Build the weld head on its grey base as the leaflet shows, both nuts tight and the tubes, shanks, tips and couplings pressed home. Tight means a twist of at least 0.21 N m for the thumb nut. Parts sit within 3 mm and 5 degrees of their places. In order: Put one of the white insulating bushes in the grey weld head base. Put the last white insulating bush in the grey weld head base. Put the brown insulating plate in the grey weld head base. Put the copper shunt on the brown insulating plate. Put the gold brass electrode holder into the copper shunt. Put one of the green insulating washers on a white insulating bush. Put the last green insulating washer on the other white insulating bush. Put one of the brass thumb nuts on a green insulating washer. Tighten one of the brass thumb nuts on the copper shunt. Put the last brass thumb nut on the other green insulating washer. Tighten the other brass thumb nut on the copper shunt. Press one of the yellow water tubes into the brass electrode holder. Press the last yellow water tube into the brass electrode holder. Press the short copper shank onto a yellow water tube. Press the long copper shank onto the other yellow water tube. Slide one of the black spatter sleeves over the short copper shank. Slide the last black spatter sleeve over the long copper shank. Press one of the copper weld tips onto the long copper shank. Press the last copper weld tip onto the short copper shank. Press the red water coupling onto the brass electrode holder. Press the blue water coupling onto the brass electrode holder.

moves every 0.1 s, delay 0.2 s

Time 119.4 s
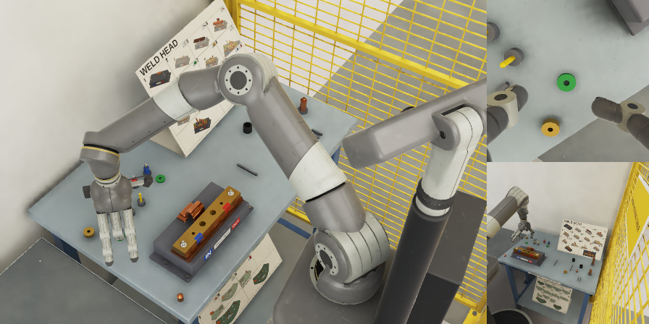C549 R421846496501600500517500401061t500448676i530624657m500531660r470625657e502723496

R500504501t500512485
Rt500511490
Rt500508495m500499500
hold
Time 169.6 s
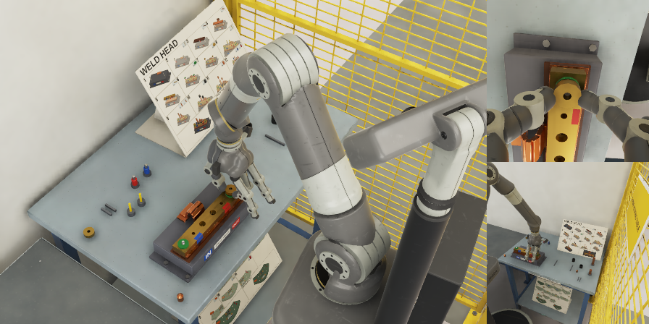C549 R493834517500600499584500446021t500476675i530607671m500520677r470595676e519686464

Rt500498500i500501500m500502500
Rt500497500i500498502m500503500
R501499501t500497500m500503500
R500497500t500492500i500508494m500510500r500513493
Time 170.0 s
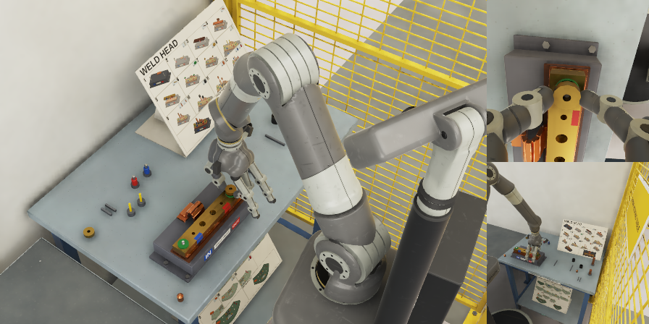C549 R494834517500600500584500445026t500473676i530608670m500522678r470597675e519686464

R500492500i500508494m500508500r500517490
R499487500t500496500i500516488r500516490
R494480499500496500500r500516489
R487476497500491499500i500510492r500512491
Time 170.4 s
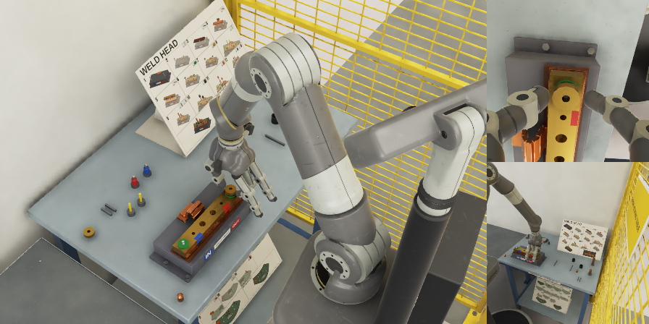C549 R494831518500600500584500445041t500466676i530609669m500530678r470610668e521684462

R474480494500482499500r500509493
R462487492500473500500i500505496
R456493491500469500500r500502498
R455495491500468500500
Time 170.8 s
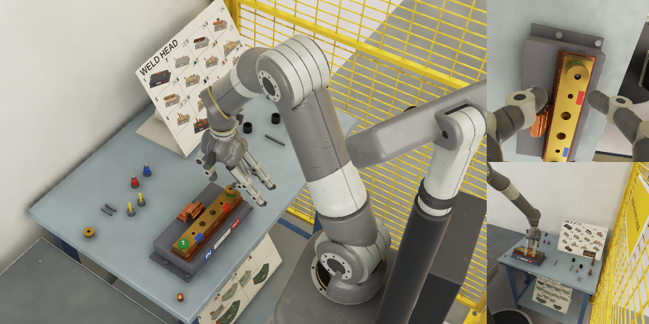C549 R485822516500600500593500464042t500466676i530618663m500531678r470623658e521682458

R455497490500468500500i500505496
R455499490500469500500i500504496
R455501490499469501500i500503497
R455502491499469501500e485512511
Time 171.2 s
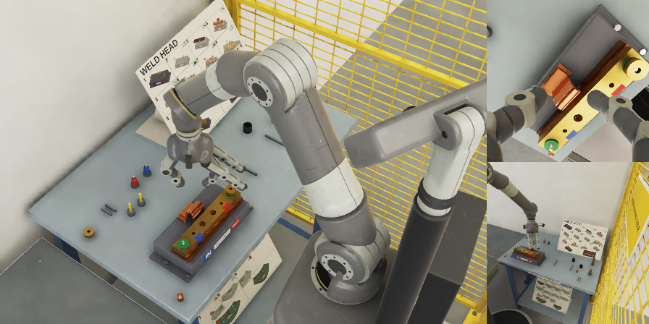C549 R465820512501600500599499514042t500466676i530623659m500531678r470625657e514686459

R455503491500469501500e484514511
R456505490500469501500
R456507490500469501500
R456509491500469501500
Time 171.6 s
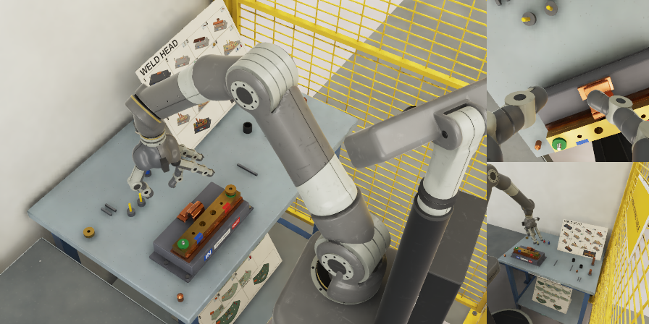C549 R445822507501600500581500559042t500466676i530625657m500531678r470625657e507692463

R456511491500469500500
R456513491500470501500
R458516491500471501500
R460519491500471501500
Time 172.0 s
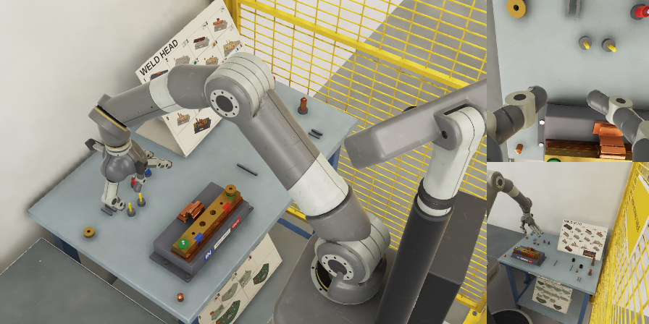C549 R425826503501600500543500590042t500466676i530625657m500531678r470625657e496703467

R461523492500473501500
R464527492500475501500
R473529494500481501500
R483529497501488501500
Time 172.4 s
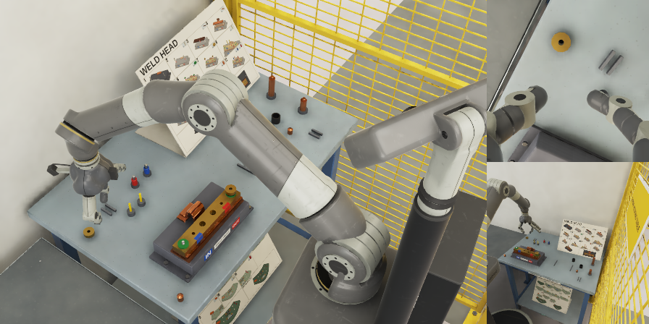C549 R405837499501600500495501600042t500466676i530625657m500531678r470625657e484718470

R492523499501494501500
R497516500500498501500
R499508500
R500503500
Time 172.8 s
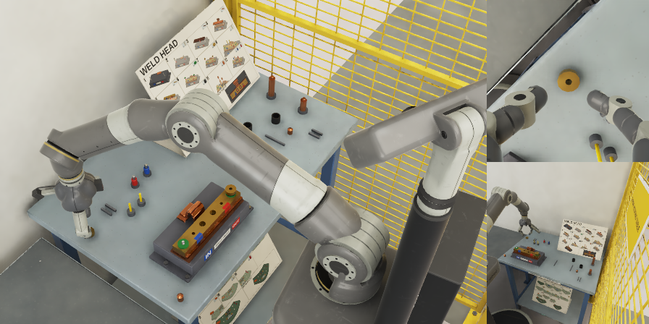C549 R400847498501600500483500599042t500466676i530625657m500531678r470625657e479727471

hold
hold
R501503500
R501508500
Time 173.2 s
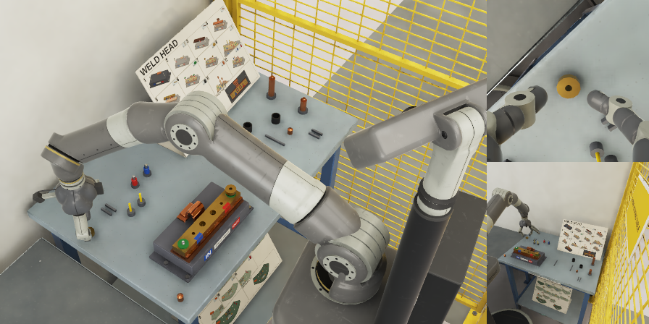C549 R400848498500600500483500599042t500466676i530625657m500531678r470625657e479727472

R500512500e500506504
R500513500
R500510500
R500506500
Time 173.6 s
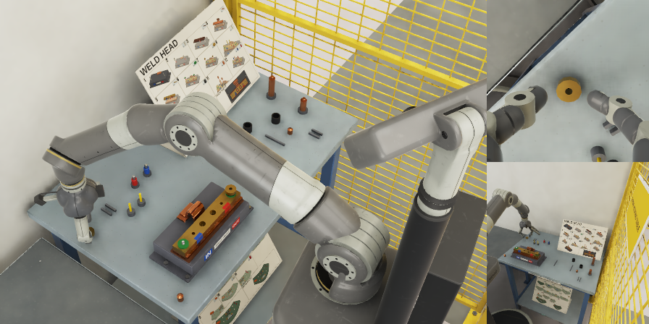C549 R400853498500600500483500599042t500466676i530625657m500531678r470625657e478730473

R500502500
hold
R500500500
hold
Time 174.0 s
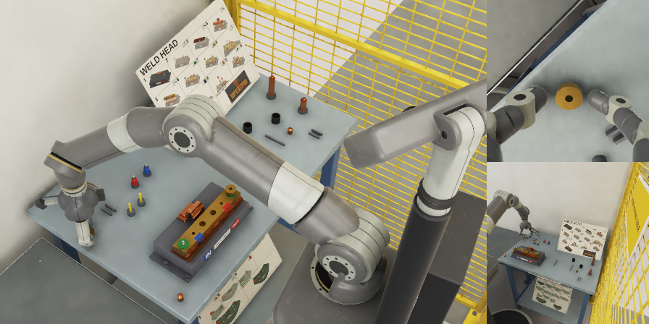C549 R400855498500600500483500599042t500466676i530625657m500531678r470625657e478730473

Rt500504500m500496500
Rt500505500
Rt500505500m500496500
Rt500505500m500496500
Rt500505500m500496500
Rt500505500m500496500
Rt500505500m500496500
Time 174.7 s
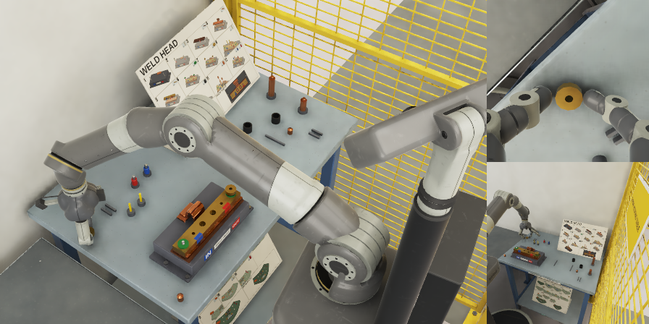C549 R400855498500600500483500599030t500472676i530625657m500526678r470625657e478731473

Rt500505500m500496500
Rt500501500m500499500
Rt500504499i500498502m500494498r500497502
Rt500507497i500493506m500488496r500493506
Rt500509496m500485494r500493506
R500499500i500492506m500486495r500492506
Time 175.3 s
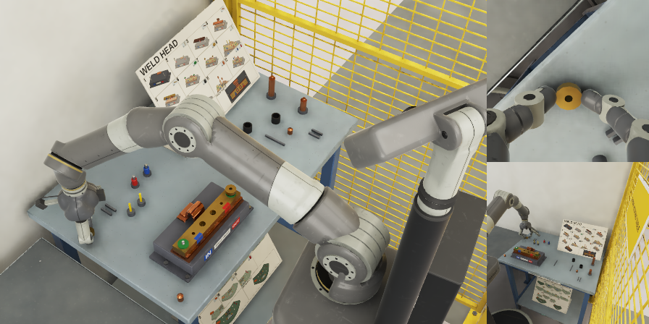C549 R400855498500600500483500599025t500476676i530624657m500523678r470623658e478731473

R500492500t500509497i500492506m500485495r500492506
R501484500i500492506r500492506
R504476499500497501500i500492505r500492505
R507469498500493500500i500492505r500492505
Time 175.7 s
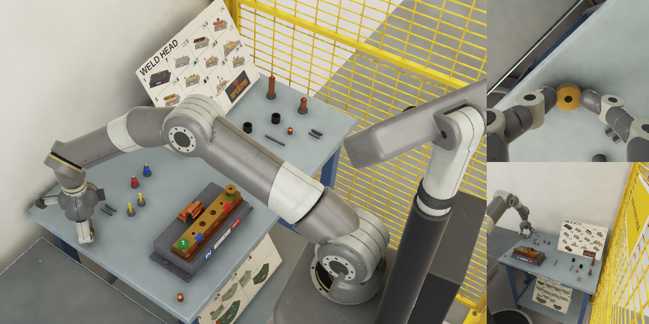C549 R400852498500600500483500599023t500476675i530614665m500522677r470614665e479728473

R514464496500487500500i500492505r500492505
R522465493500482500500i500492505r500492505
R527468492500477499500i500492505r500492505
R530473491500474499500
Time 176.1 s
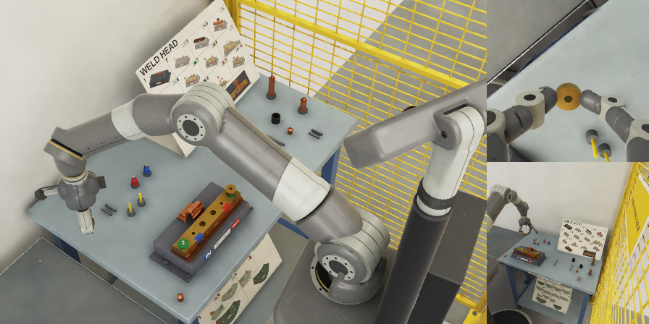C549 R404838496499600500469499595023t500476675i530605671m500522677r470605671e487715471

R532478490500472499500
R533482490500471499500e530475503
R534485489499471499500
R534488489499470499500
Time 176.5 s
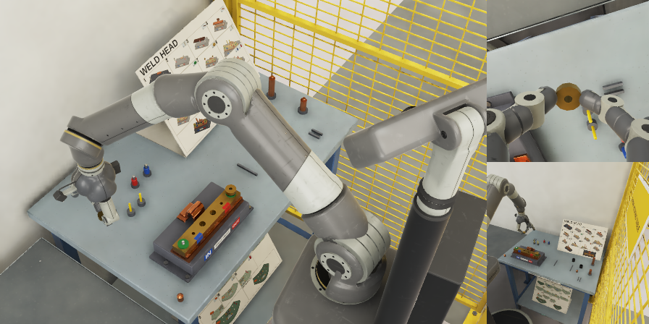C549 R420826491499600501429498570023t500476675i530598675m500522677r470598676e500701471

R534491489500469499500
R535493489500470500500
R535495489499470500500
R535497490499469499500
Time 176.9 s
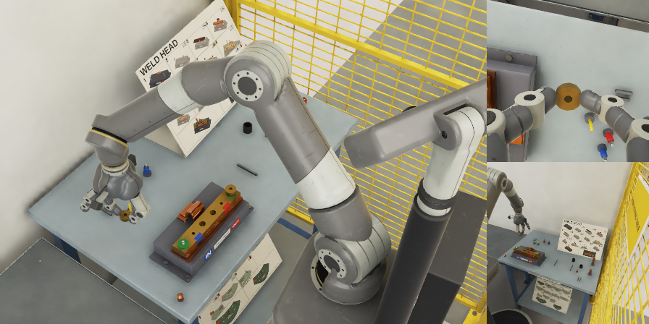C549 R433822487498600501406498535023t500476675i530598675m500522677r470598676e513692470

R535500490500469499500
R535502489500470499500
R535504489500470499500
R534507490499470499500
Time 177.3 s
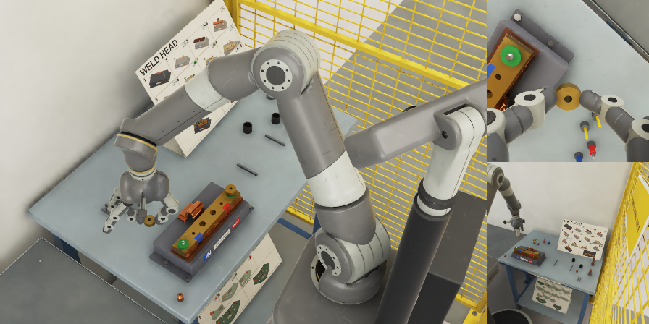C549 R449821482498600500401498487023t500476675i530598675m500522677r470598676e524686469

R529510491499475500500e515497504
R522513493500481500500
R513514496500489499500
R504514498
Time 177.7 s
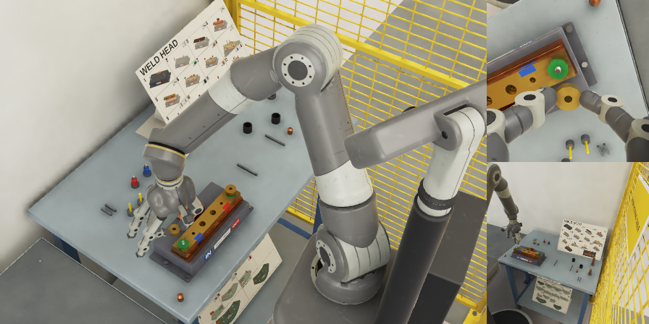C549 R463825478498600499415498448023t500476675i530598675m500522677r470598676e531683469

R500509500
R500502501500500500500
hold
hold
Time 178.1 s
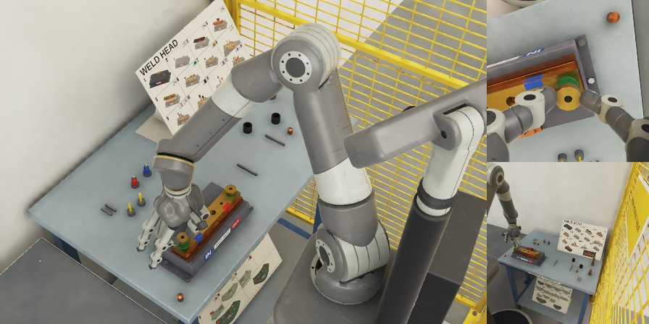C549 R465830477499600499418499442023t500476675i530598675m500522677r470598676e529685471

hold
R500501501499500500500
R500502501
R500503501
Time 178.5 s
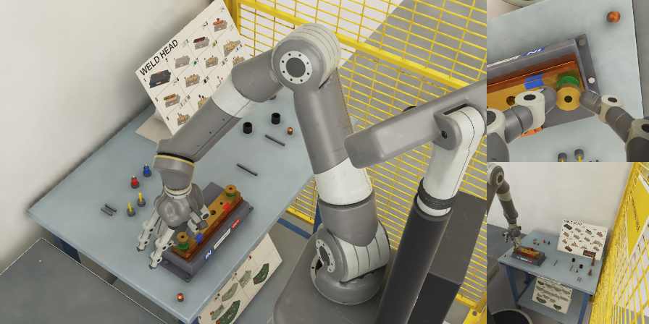C549 R465830477499600499418498442023t500476675i530598675m500522677r470598676e529685471

R500504500
R500504499
R500503500
R501503500500504500500
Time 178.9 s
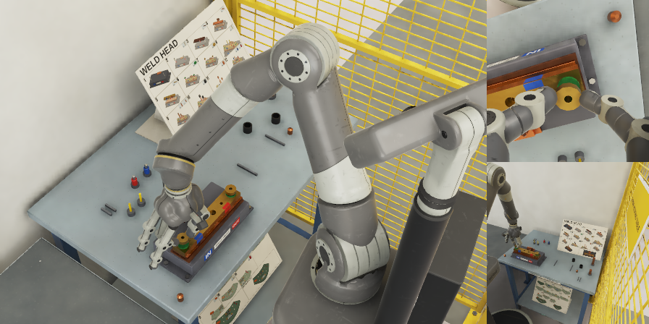C549 R465831477499600498418498442023t500476675i530598675m500522677r470598676e528686473

R501502500500523500500
R501502500500543500500
R501501500500551500500
R501501500500553500500
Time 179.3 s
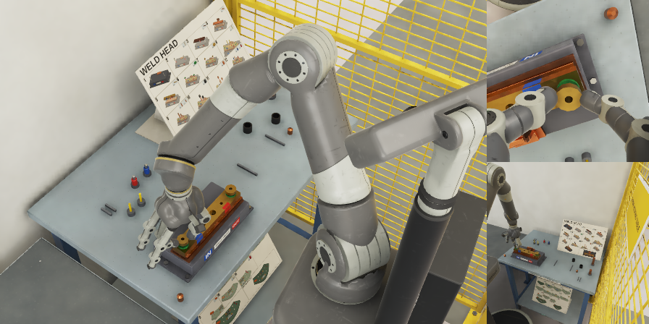C549 R465832477498600498407498464023t500477675i530598675m500523678r470598676e527685469

R501502500500553500500
R501502500500553500500
R501501499500553500500
R501501499500549500500e494499489
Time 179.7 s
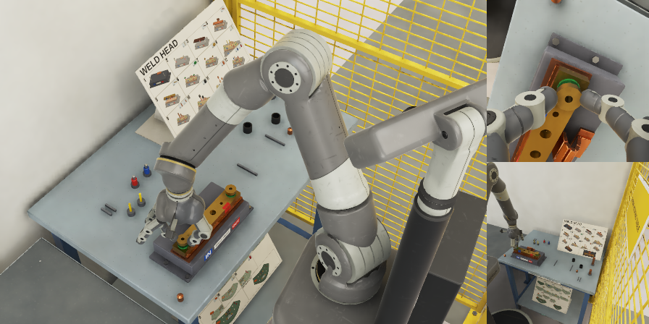C549 R465832477497600500415498552023t500477675i530598675m500523678r470598676e523683462

R502502500500530500500
R502501500500511500500
hold
hold
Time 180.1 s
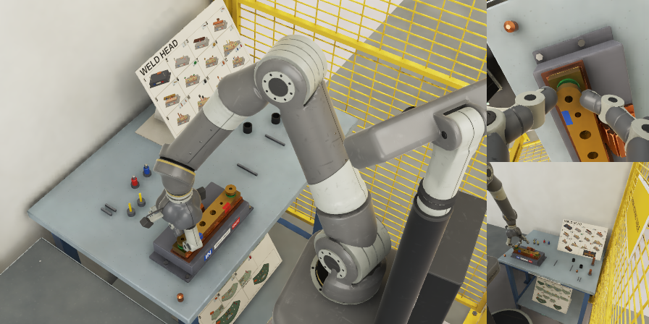C549 R465832477498600501447498585023t500477675i530598675m500523678r470598676e522683458

R500500500
hold
hold
hold
R500500500
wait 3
Rr500500499
Rt500504499m500493498
Rt500499500m500500501r500501500
Rt500498500m500502500r500501500
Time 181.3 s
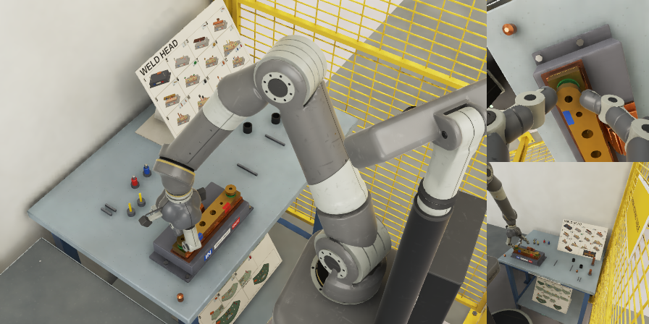C549 R465832477498600501448498585023t500477675i530598675m500523678r470597675e522683458

Rt500497500m500503500
Rt500496500m500504499
Rt500490500i500509495m500509500r500508495
Rt500483500i500515491m500516500r500516491
Rt500476500i500519487m500523500r500520487
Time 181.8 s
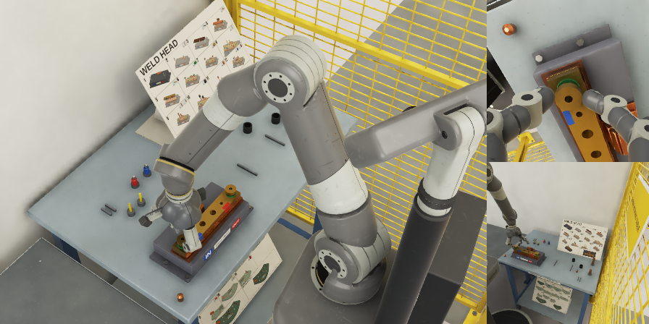C549 R465832477498600501448498586033t500472676i530599675m500528678r470599675e522683458

Rt500472500i500517488m500526500r500516489
Rt500470500i500512491m500528500r500511492
Rt500477500i500508493m500521500r500507494
Rr500505496
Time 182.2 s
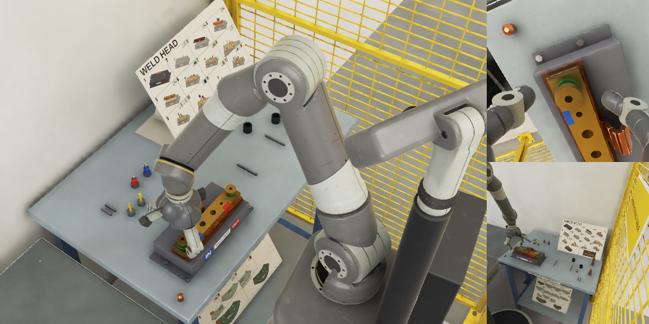C549 R465832477498600501448498586088t500444676i530621661m500555678r470620661e522683458

Ri500502498r500503497
Ri500505496
Ri500505496
Ri500504496
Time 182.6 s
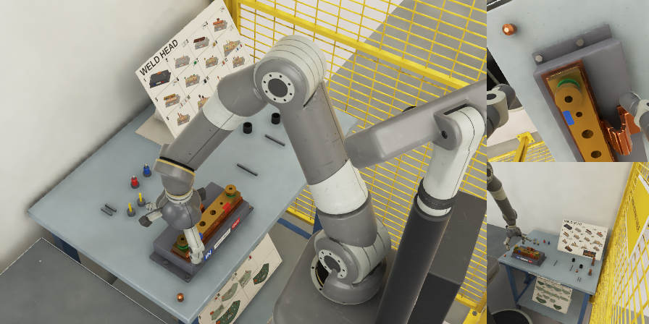C549 R465832477498600501448498586114t500431676i530621660m500568678r470624658e522683458

Ri500501499
Ri500501499
R495501508499500499500i500503497
R488503520499500498500
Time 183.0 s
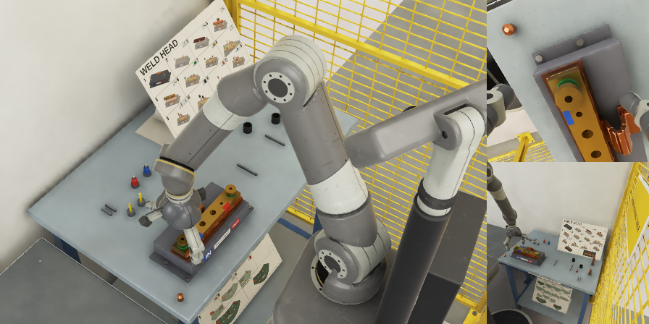C549 R465832477498600501448498586114t500430676i530622659m500568678r470624657e522683458

R485504526
R486502523
R485500516500500500500
R480500510
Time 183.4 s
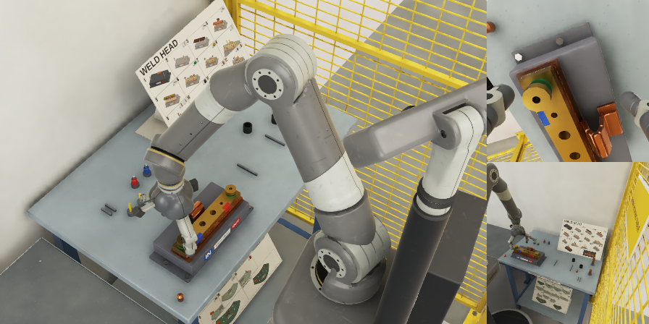C549 R459833486500600500448500586115t500430676i530622659m500568678r470624657e517687465

R477500510
R479499513t500509501
R487499516t500514502
R496500516t500515502
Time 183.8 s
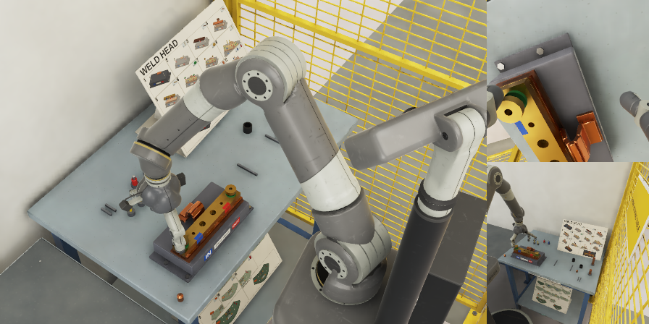C549 R451833489500600500449500586125t500420674i530622659m500568678r470624657e513690467

R505500514t500512502
R512500511t500507501
R516500508
R518500505t500501500
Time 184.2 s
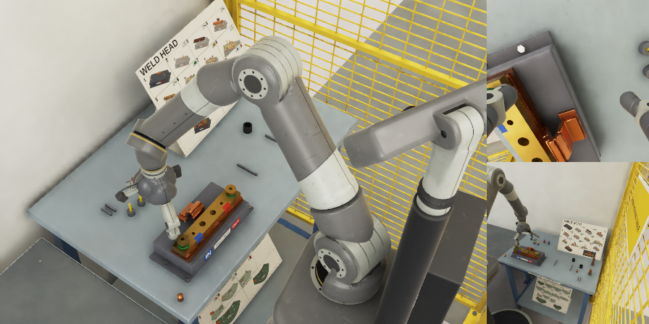C549 R452833496500600500449500586110t500435676i530622659m500568678r470624657e513691470

R518500499t500498500
R517500493t500495500
R513500486t500493500
R507501481t500491499
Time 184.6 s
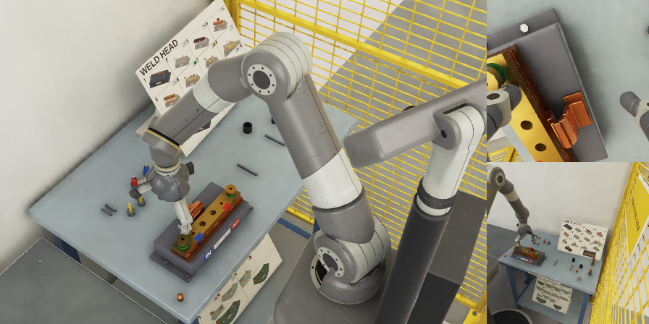C549 R459833496500600500448500586106t500439677i530622659m500568678r470624657e518689469

R498501480t500489499
R488500482t500488499
R479499489t500492499
R475500498t500498499
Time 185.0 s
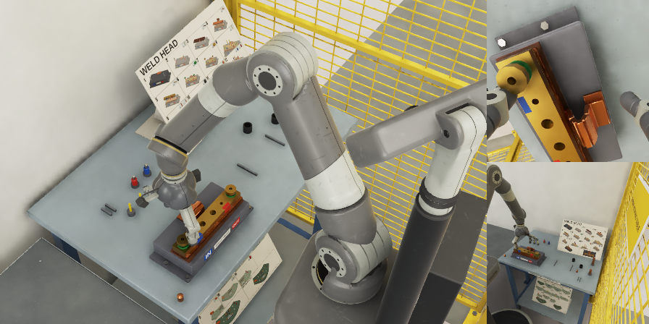C549 R461834489500600500447500585118t500427676i530622659m500568678r470624657e517687466

R476500506t500503500
R479499511t500508501
R487499515t500512502
R496499517t500514502
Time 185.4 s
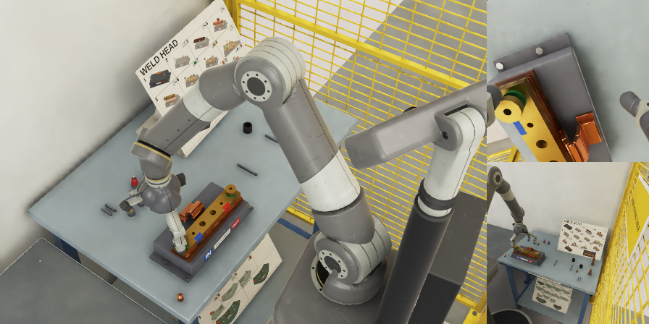C549 R451834489500600500448500586126t500418673i530622659m500568678r470624657e512690467

R505500517t500514502
R513501514t500511502e509500509
R517501509
R519500505t500501501
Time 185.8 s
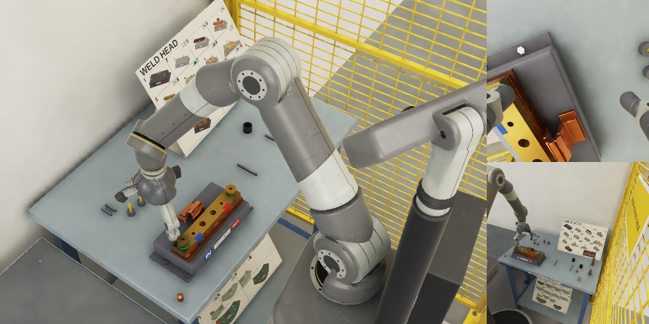C549 R451834496500600500449500586111t500434676i530622659m500568678r470624657e513691470

R519500499t500498500
R517500492t500495500
R513501486t500493499
R506500481t500492499
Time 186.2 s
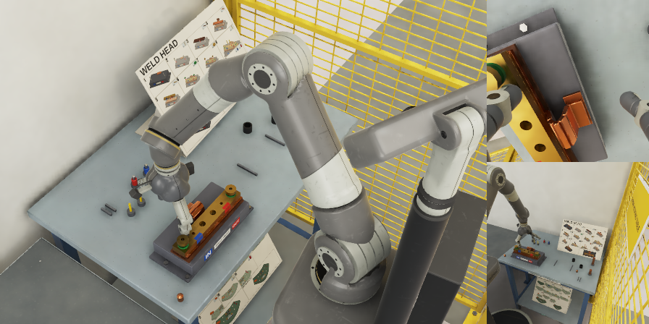C549 R460834496500600500448500586107t500438677i530622659m500568678r470624657e518689469

R498500480t500490499
R488500482t500489498
R479500489t500492498
R475500498
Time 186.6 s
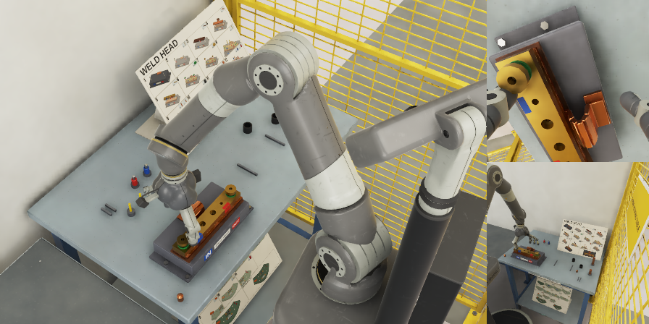C549 R461834489500600500447500585117t500427676i530622659m500568678r470624657e518688466

R476499506t500503500
R479499512t500508502
R486499515t500513503
R495499517t500515503
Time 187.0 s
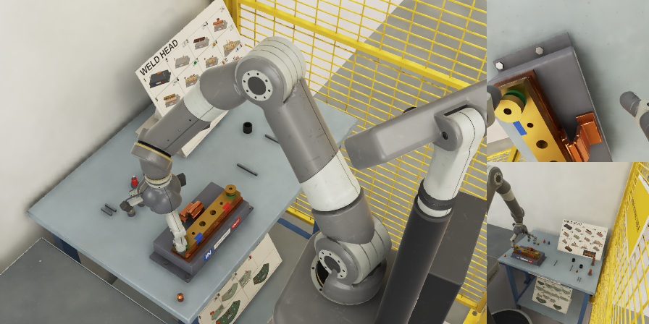C549 R450834490500600500448500586126t500419673i530622659m500568678r470624657e512691468

R505500517t500515503
R513501514t500511502
R519501511
R519501505
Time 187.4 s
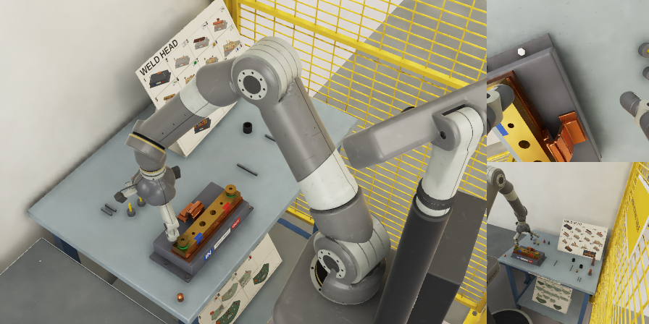C549 R451834496500600500450500586111t500434676i530622659m500568678r470624657e513692470

R518501498t500499500
R516500492t500497500
R513500486t500494499
R507500481t500491499
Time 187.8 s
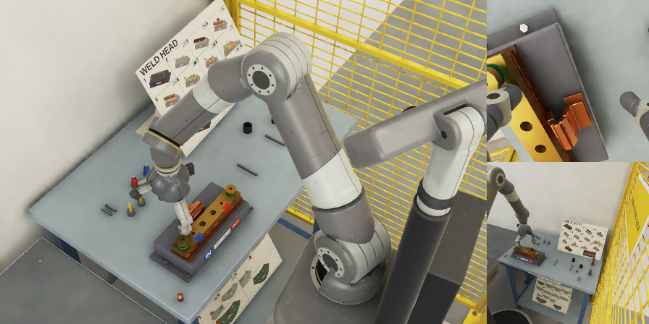C549 R459834496500600500448500586106t500439677i530622659m500568678r470624657e517689469

R498500480t500489498
R488500482t500488498
R485499488t500491498
hold
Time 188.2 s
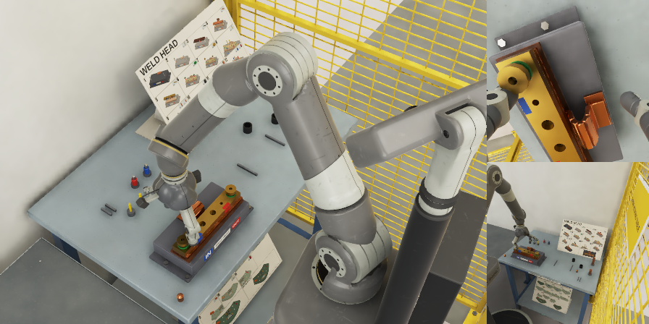C549 R461834489500600500447500585117t500428676i530622659m500568678r470624657e517688466

hold
Rt500502501
R498500500t500504501
R492500501t500505502
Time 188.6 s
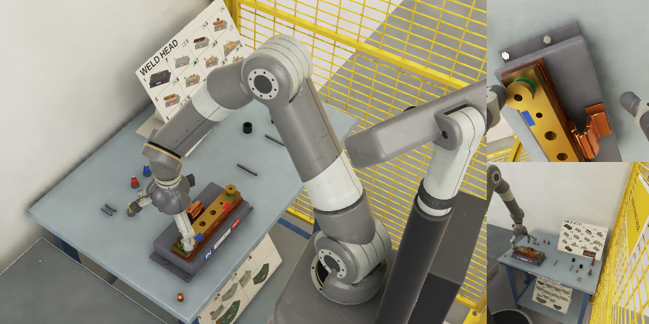C549 R459834488500600500448500585121t500423674i530622659m500568678r470624657e516688465

R483500503t500506502
R479500507t500508502
R479500512t500512502
R487500516t500515502
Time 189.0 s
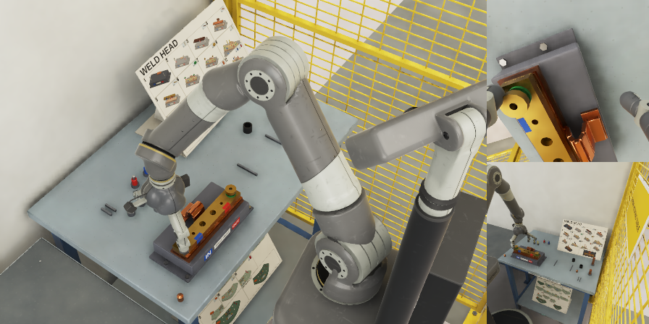C549 R453834488500600500448500585125t500420674i530622659m500568678r470624657e513690466

R497499517t500515502
R505500515t500512501
R511500512
R515500508t500501500
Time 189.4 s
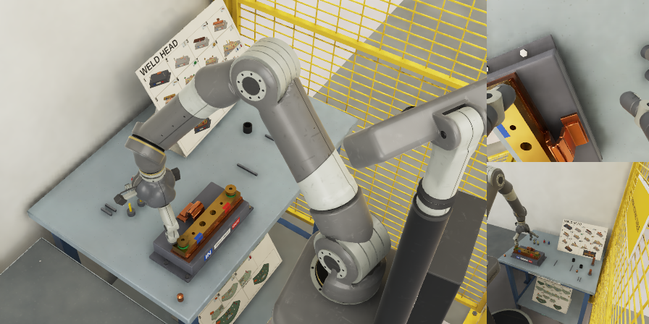C549 R450834495500600500449500586110t500435677i530622659m500568678r470624657e512692469

R518500505t500495500
R518500499t500492499e511494501
R517500493t500491499
R512500491t500490499
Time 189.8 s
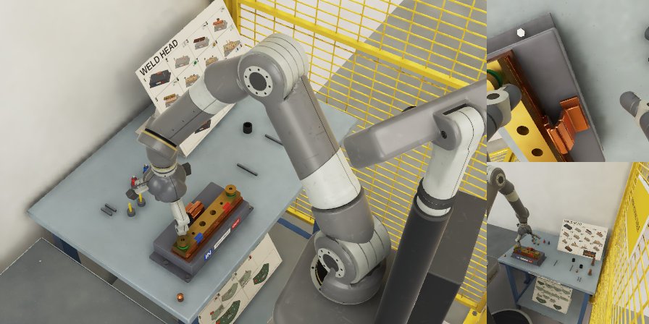C549 R458834497500600500448499586108t500437677i530622659m500568678r470624657e516690470

Rt500489498
Rt500490498
R499500498t500491498
hold
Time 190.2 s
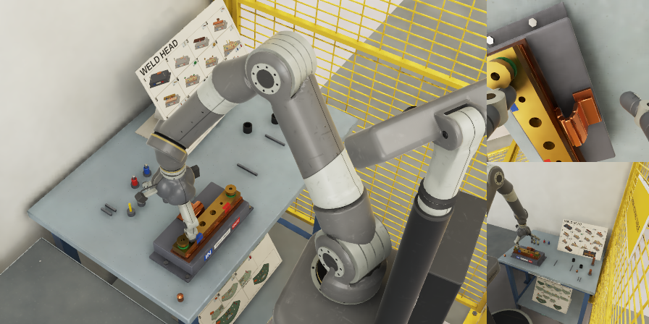C549 R461834495500600501448499585114t500430676i530622659m500568678r470624657e518688469

Rt500498499i500503498m500499500
R503499497t500512501m500491500
R511498495t500515501m500488500
R511496485m500488500
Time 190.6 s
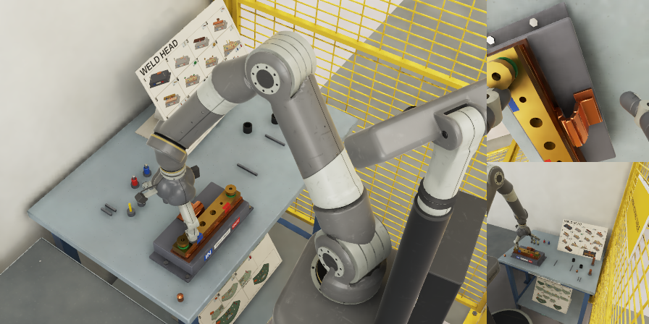C549 R462834495500600500448500585115t500428675i530623658m500566678r470624657e518688469

R506496472m500488500
R502496465t500504500m500488500
R501497464t500504500m500488500
R501497474500486500500t500507500m500488500
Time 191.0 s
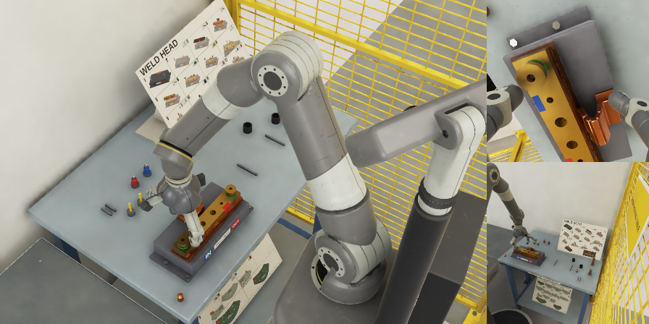C549 R465833484500600501448499585088t500440676i530624657m500551678r470624657e521684462

R500498489499463500500t500509500m500488500
R500500498499450499500t500509500m500488500
R500501501500448500500t500511500m500488500
R500500500500448500500t500512500m500495500
